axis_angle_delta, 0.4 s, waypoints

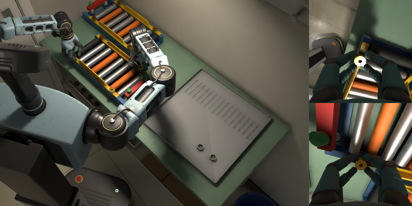R 574 -150 80, 0 0 -100, 19 98 0, 15, tips 19 -16 132, 19 16 131, -19 16 131, -19 -16 131. L 550 190 82, 0 0 -100, 99 -15 0, 15, tips 19 16 131, 19 -15 131, -19 -16 131, -19 16 131. Base. Camera -305 -480 1264, 51 15 -85, 29 -96 0

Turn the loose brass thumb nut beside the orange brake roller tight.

right position: 0.0 0.0 0.0; rotation: 0.00 -0.01 1.00 64.0; gripper: 1.6; thumb: 0.0 0.0 -0.1; index: 0.0 0.0 -0.1; middle: 0.0 0.0 0.0; ring: 0.0 0.0 0.0
left position: 0.1 0.0 0.1; rotation: 0.00 0.00 1.00 63.6; gripper: 0.7; thumb: 0.0 -0.5 0.0; index: 0.0 0.4 0.0; middle: 0.0 0.6 0.0; ring: 0.0 -0.4 0.0
base: 0.0 0.0 0.0
